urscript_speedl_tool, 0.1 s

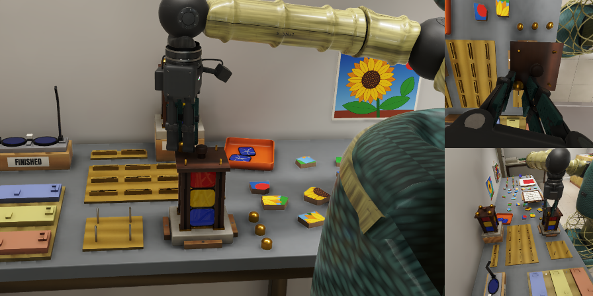R -59 446 1071, 0 100 0, -14 0 -99, 25. Base. Camera 1426, 1 40 92, 100 -3 0

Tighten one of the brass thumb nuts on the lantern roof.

speedl(in_tool([0.000, 0.000, 0.000, 0.00, 0.00, 0.00]), a=5)
rq_move(199)
set_base([0.000, 0.000, 0.00])
